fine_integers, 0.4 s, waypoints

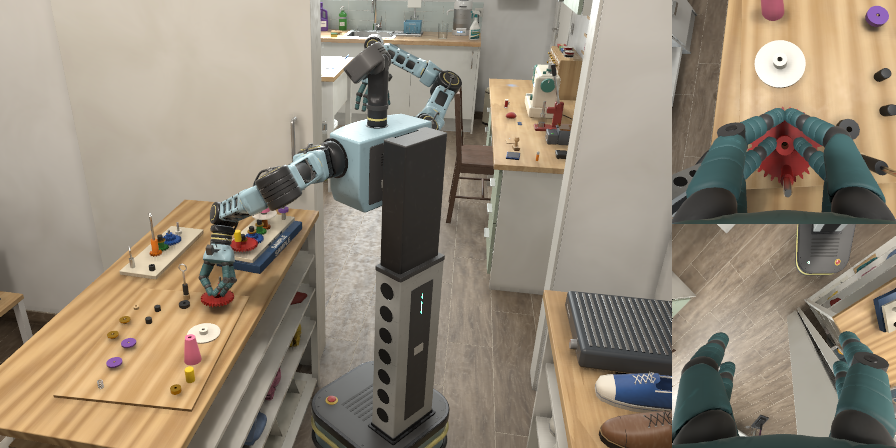R 392 -330 397, 0 0 -100, 0 100 0, 112, tips 19 -66 131, 19 66 131, -19 66 131, -19 -66 131. L 122 571 70, -32 43 -85, 80 60 0, 0, tips 19 7 130, 19 -6 131, -19 -15 131, -19 18 131. Base. Camera -1185 1294 979, 67 -61 -43, -67 -74 -1
39192,-32953,39663,0,-31396,19,11170,1856,-6587,13115,1857,6571,13121,-1857,6571,13121,-1857,-6572,13120,12202,57127,6993,-11778,-23389,-3374,0,1858,706,13036,1857,-605,13052,-1857,-1540,13099,-1857,1834,13093,0,0,0

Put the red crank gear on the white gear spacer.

39235,-32966,39648,0,-31398,33,11170,1856,-6583,13116,1857,6567,13123,-1857,6567,13122,-1857,-6567,13123,25766,52284,11499,-16023,-21224,-4608,0,1858,517,12958,1857,-275,12888,-1857,-965,12902,-1857,1242,12910,0,5,3
